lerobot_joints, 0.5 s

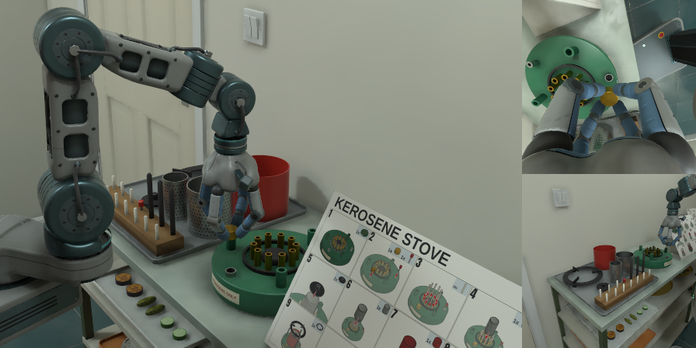R joints 69 -43 -5 125 -1 60 -128, 375 -273 159, 0 1 -100, -24 97 1, 26, tips 0 -22 157, 23 0 157, 0 23 157, -23 0 157. Torso joints 576. Camera -439 -1031 752, 70 59 -40, 65 -76 2
{"j1.pos": 68.5, "j2.pos": -43.0, "j3.pos": -4.5, "j4.pos": 124.5, "j5.pos": -1.0, "j6.pos": 60.2, "j7.pos": -128.4, "grip.pos": 16, "thumb_x.pos": 0.0, "thumb_y.pos": -22.0, "thumb_z.pos": 156.7, "index_x.pos": 22.5, "index_y.pos": 0.0, "index_z.pos": 156.7, "middle_x.pos": 0.0, "middle_y.pos": 23.0, "middle_z.pos": 157.1, "ring_x.pos": -22.6, "ring_y.pos": 0.0, "ring_z.pos": 156.9, "t1.pos": 576.5}

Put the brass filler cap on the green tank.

{"j1.pos": 68.8, "j2.pos": -43.0, "j3.pos": -0.5, "j4.pos": 128.3, "j5.pos": 0.0, "j6.pos": 52.2, "j7.pos": -129.5, "grip.pos": 7, "thumb_x.pos": 0.0, "thumb_y.pos": -9.3, "thumb_z.pos": 150.8, "index_x.pos": 2.9, "index_y.pos": 0.0, "index_z.pos": 146.8, "middle_x.pos": 0.0, "middle_y.pos": 2.5, "middle_z.pos": 146.7, "ring_x.pos": -2.9, "ring_y.pos": 0.0, "ring_z.pos": 146.8, "t1.pos": 576.5}
